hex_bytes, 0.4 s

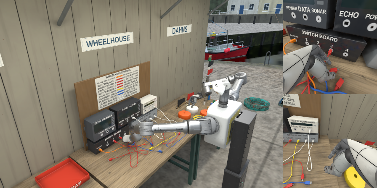R 490 917 1869, -39 91 -17, -40 0 92, 16, tips 15 28 134, 16 73 135, 7 47 80, -11 44 71. L -156 1133 1588, 7 77 64, 99 0 -11, 16, tips 15 -28 134, 16 -74 136, 6 -47 80, -11 -43 71. Base. Camera 1168, -1 38 92, 100 3 0

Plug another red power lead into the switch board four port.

7FD7FD7FE800800800D8F8008008008008008008008008008008008007C08018E07F17FB80BECC8107C380180D861806800800800800800800800800800
